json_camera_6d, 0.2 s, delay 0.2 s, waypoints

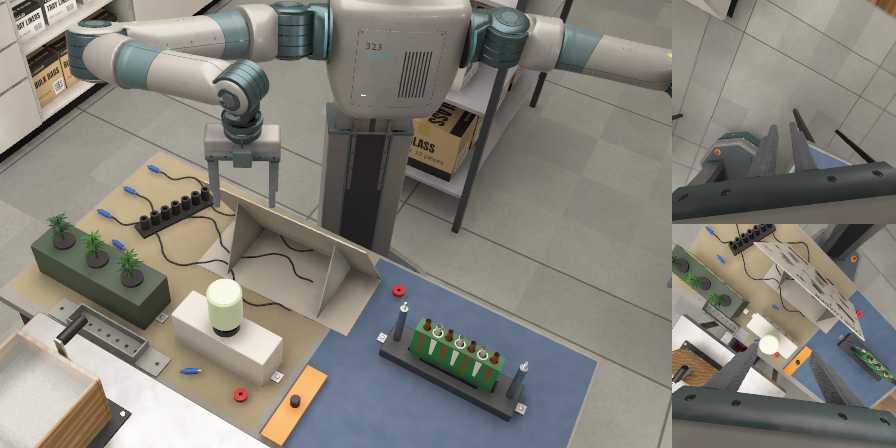R -171 -47 1340, -8 66 74, 100 1 9, 90. L 759 144 1597, -8 67 74, 10 74 -66, 21. Base. Camera 1414, 7 -67 -74
{"right": {"position": [-0.171, -0.047, 1.340], "rotation": [-0.055, -0.747, 0.662, 0.996, 0.009, 0.093], "gripper": 0.090}, "left": {"position": [0.759, 0.144, 1.597], "rotation": [0.992, -0.023, 0.126, 0.102, 0.741, -0.664], "gripper": 0.021}, "base": [0.000, 0.000, 0.000]}

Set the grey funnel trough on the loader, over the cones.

{"right": {"position": [-0.183, -0.039, 1.346], "rotation": [-0.055, -0.747, 0.663, 0.996, 0.008, 0.092], "gripper": 0.090}, "left": {"position": [0.749, 0.142, 1.597], "rotation": [0.982, -0.073, 0.172, 0.169, 0.738, -0.653], "gripper": 0.021}, "base": [0.000, 0.000, 0.001]}
